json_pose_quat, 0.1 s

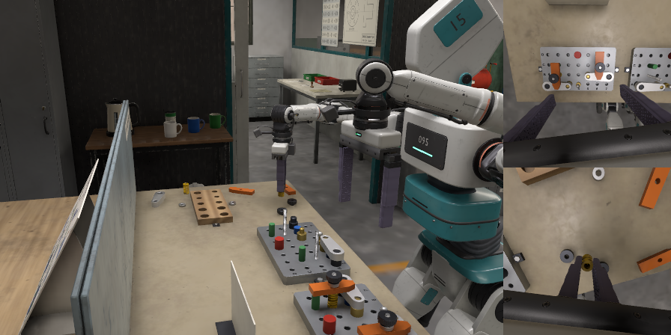R 482 -306 932, 0 -1 -100, -43 -90 1, 21. L 499 360 1126, 0 0 -100, 17 -99 0, 128. Base. Camera 890 1137 1476, -20 -93 -30, -98 21 0
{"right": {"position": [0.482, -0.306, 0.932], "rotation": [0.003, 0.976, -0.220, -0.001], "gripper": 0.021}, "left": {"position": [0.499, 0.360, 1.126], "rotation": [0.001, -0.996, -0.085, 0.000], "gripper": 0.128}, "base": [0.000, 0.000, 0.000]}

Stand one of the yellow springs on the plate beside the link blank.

{"right": {"position": [0.484, -0.245, 0.945], "rotation": [0.003, 0.979, -0.203, 0.003], "gripper": 0.000}}
